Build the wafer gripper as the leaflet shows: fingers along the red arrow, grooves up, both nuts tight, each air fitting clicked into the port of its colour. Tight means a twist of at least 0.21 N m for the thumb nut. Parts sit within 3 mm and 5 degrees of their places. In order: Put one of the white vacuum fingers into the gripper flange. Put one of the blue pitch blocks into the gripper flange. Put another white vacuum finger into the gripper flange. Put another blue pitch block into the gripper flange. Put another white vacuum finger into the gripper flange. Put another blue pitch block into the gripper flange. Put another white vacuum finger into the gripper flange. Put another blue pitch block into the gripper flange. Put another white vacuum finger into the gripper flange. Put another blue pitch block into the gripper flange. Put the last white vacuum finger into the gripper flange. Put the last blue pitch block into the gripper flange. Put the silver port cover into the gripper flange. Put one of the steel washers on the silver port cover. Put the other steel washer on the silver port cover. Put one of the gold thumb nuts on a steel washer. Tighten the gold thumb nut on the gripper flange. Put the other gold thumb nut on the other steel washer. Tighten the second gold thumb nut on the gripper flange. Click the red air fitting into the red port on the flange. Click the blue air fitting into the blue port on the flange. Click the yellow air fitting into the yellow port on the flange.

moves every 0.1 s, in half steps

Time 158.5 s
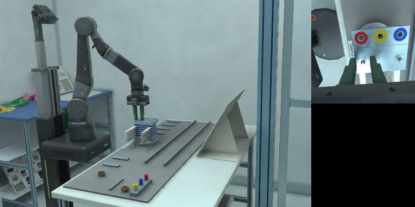C512 R473613680500600500591500457026e410489699

R492480483500492500520
R486462463500484500500
R477468439500474500500
R472486423500466500500
R469502413500462500500
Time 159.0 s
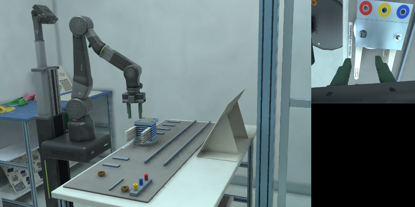C512 R468607666501600500597500478046e405488697

R469512410498462501500
R469522410498462501500
R466526409498460501500
R466530409498460501500
R468530408498462501500
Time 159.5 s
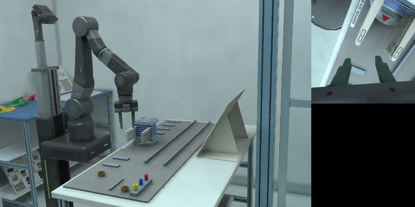C512 R460613642500600501599500513046e412489689

R469528410498462501500
R467528411497460500500
R466528409497460500500
R466526409498460501500
R469524410500462500500
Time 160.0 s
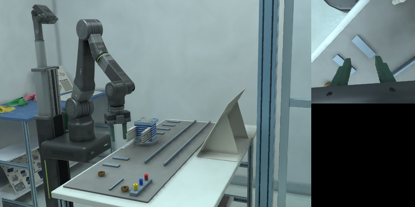C512 R452620618500600500588500548046e419494674

R469524410500462500500
R466524409498460501500
R467524411497460500500
R467522411497462500500
R467522411498462501500
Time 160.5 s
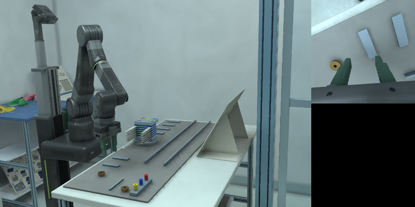C512 R443627594500600500566499575046e422501656

R469520417498462501500
R473518424498466501500
R474514436497472500500
R480512449499478498500
R488504472500486500500
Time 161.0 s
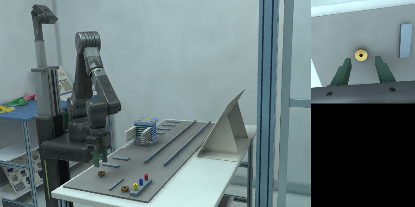C512 R437631576500600501543499590046e422508642

hold
hold
hold
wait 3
R499498506
hold
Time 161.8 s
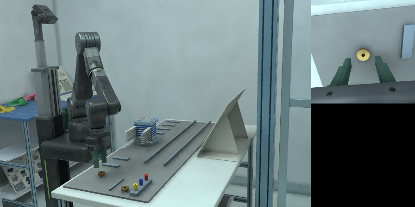C512 R437631576500600500543500591046e422509641

hold
hold
R500526500
R500550500
R501552502
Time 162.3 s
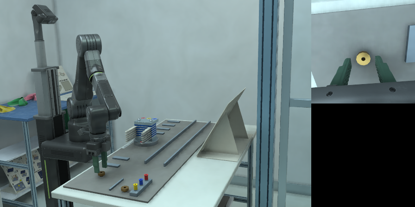C512 R437638575500600501542500591046e423511638

R500536503497500500460
R498520504497500500460
R500508503500500500460
hold
R500500503500500500470
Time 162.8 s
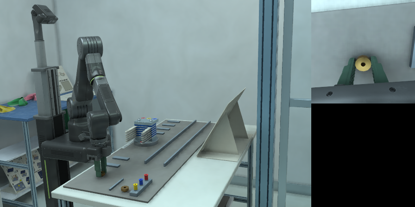C512 R437642576500600500543500590029e425514636

hold
hold
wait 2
R504478512500496500500
R513456526500490500500
R523446545500480500500
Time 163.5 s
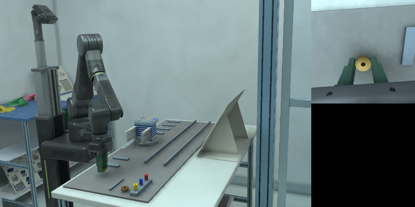C512 R439636579500600500538500593029e424511640

R533452563500472500500
R539458574500466500500
R540462578500464500500
R541466580502464499500
R541470580502464499500
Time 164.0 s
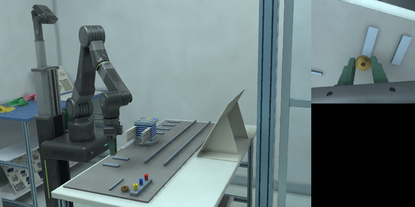C512 R449626599500600500507500600029e424501656

R541472580500464500500
R541472580500464500500
R542470579502462499500
R542470579502464499500
R542472579500464500500
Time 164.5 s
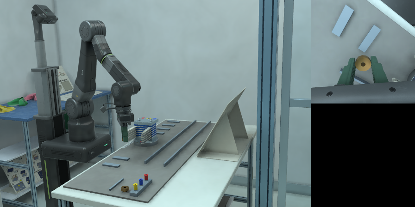C512 R461619619500600499474500596029e423495672

R541474580500464500500
R541472580502464499500
R542472579502464499500
R542472579500464500500
R542472579501464502500
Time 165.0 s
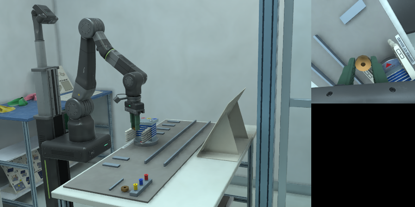C512 R472612641500600499443501582029e420492685

R541474577502464499500
R541476577502464499500
R542480579502464499500
R541482577502464499500
R539488574500466500500
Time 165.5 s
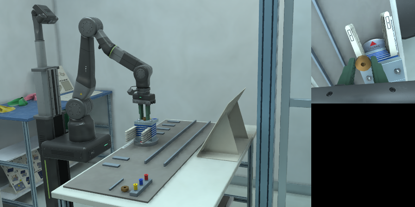C512 R483606661500600499419500559029e418490693

R536494568500468500500
R531502558503474500500
R525508544503478500500
R514506524
hold
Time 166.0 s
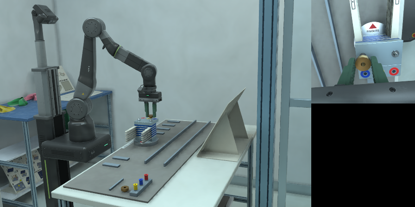C512 R489607673499600500410500543029e421491696

hold
hold
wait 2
R497500500
R496500498
hold
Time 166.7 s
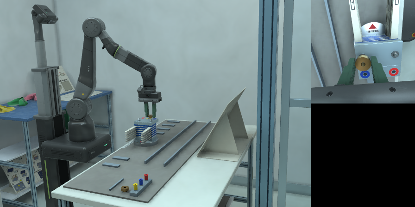C512 R489608673500600500410500543029e421491696

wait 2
R500502500
R500508500
R500514500
R499516498
R497510500
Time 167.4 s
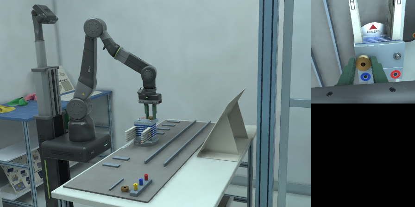C512 R489610672499600500410499543029e423492696

hold
hold
R500502500499546498500
R500502500499592498500
R500502500500612500500
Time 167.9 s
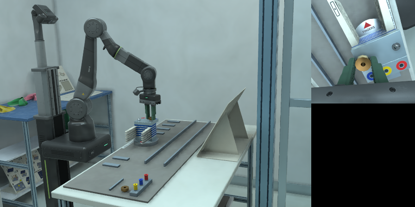C512 R489610673500600500435500576029e423492696

R500502500500614500500
R500502500499616498500
R500502500499616498500
R500502500500614500500
R500502500500614500500
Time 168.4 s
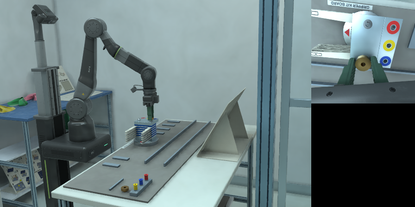C512 R489610673500600500533500594029e423492696

R499502498499616498500
R499502498499616498500
R499502498500614500500
R499502498500614500500
R499502498500616500500
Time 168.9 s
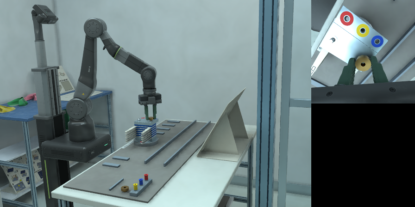C512 R489610673500600500598500518029e423492696

R499502498500616500500
R499502498500614500500
R499502498500614500500
R499502498500616500500
R499502498500616500500
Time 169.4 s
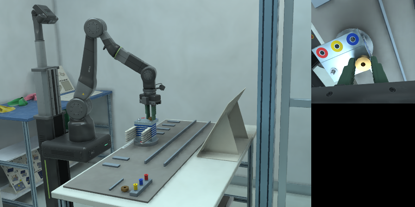C512 R489610673500600500565500424029e423492696

R499502498500614500500
R499504498500606500510
R497504500500568500508
R497502500500528500500
hold
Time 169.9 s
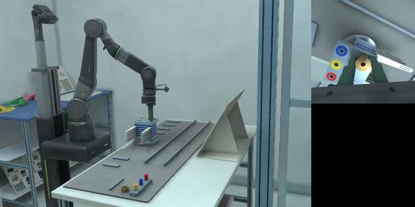C512 R489611673500600500508500400034e423492696

hold
hold
R499500498500492500500
R499500498500454500500
R500498500500412500500
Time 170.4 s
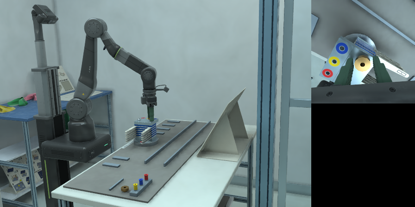C512 R489611672500600500531500405037e423492696

R498498501500390500500
R498498501500386500500
R497500500500386500500
R499500498500386500500
R500500500500386500500
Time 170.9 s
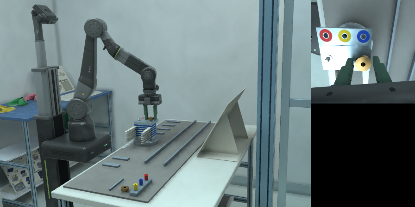C512 R489611672500600500598500479037e423492696

R500498500500386500500
R498498501500388500500
R497500500500388500500
R497500500500386500500
R497500500500386500500
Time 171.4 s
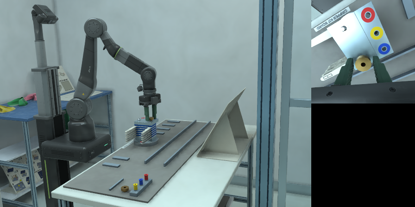C512 R489611672500600500567500574037e423492696

R498498501500386500500
R500498500501386502500
R499500498500386500500
R499500498500388500500
R498498501500388500500
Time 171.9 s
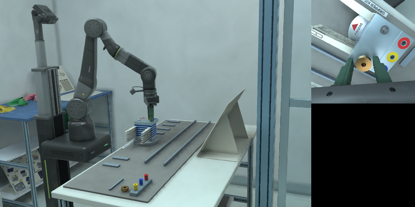C512 R489611672500600500470500595037e423492696

R498498501500386500500
R498500501500386500500
R497500500500386500500
R499500498500386500500
R499498498499386498500
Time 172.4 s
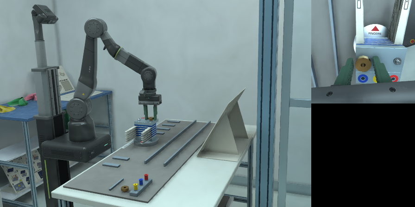C512 R489611672500600500402500521037e423492696

R500498500499388498500
R498498501500388500500
R498500501500386500500
R497500500500394500500
R497500500500432500500
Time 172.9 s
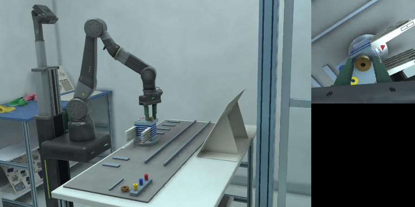C512 R489611673500600500428500430037e423492696

hold
hold
R500498500500500500463
hold
hold
hold
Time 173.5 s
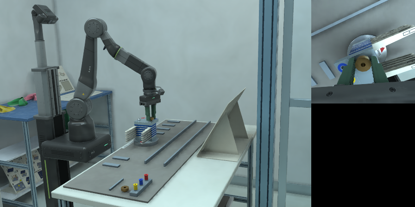C512 R489611673500600500432500427029e423492696

hold
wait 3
R497500500500548500500
R497500500500594500500
R497500500500612500500
R497500500500612500500
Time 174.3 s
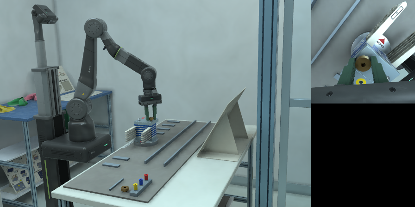C512 R489611672500600500404500473029e423492696

R498500501500614500500
R498500501500614500500
R500500500500614500500
R500500500500614500500
R500500500499614498500
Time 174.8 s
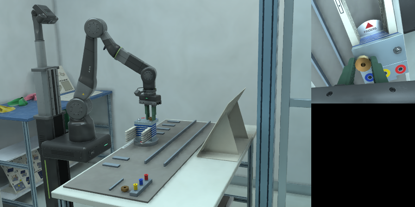C512 R489611673500600500428500570029e423492696

R500500500500614500500
R500500500500614500500
R500500500500612500500
R500500500500612500500
R499500498500614500500
